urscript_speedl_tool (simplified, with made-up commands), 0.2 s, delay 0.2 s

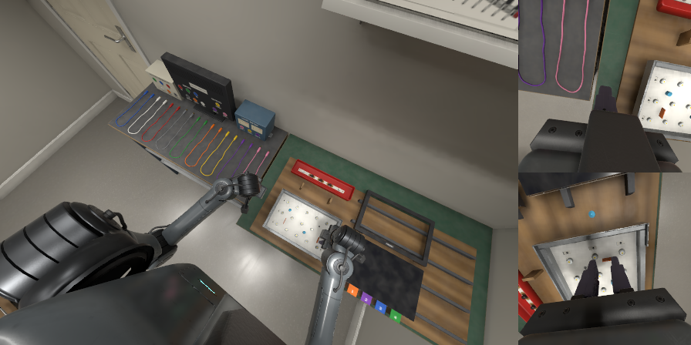R 273 775 0, -1 100 0, -50 0 -87, 25. L -10 748 211, 12 97 22, 87 0 -50, 0. Base. Camera 868, 0 93 36, 100 0 0

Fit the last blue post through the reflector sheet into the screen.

right: speedl(in_tool([0.137, -0.015, 0.099, 0.00, 0.00, 0.00]), a=5)
right: rq_move(187)
left: speedl(in_tool([0.000, 0.000, 0.000, 0.00, 0.00, 0.00]), a=5)
left: rq_move(255)
set_base([0.000, 0.000, 0.00])
